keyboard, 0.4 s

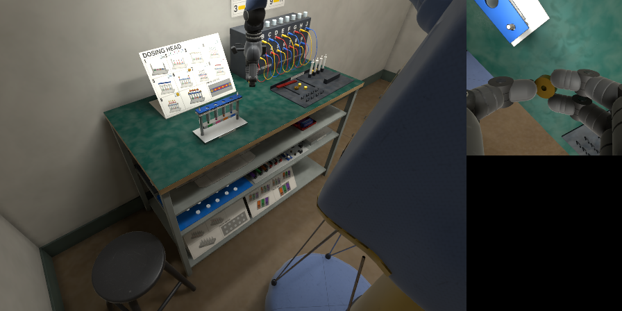R 76 502 988, 1 100 0, 3 -1 100, 13, tips 0 -20 159, 15 16 159, -15 15 160. Base. Camera 1474, 0 68 73, 100 1 0

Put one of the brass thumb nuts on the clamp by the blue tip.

> a52 f7 s38 q8 x12 thumb 0 1 0
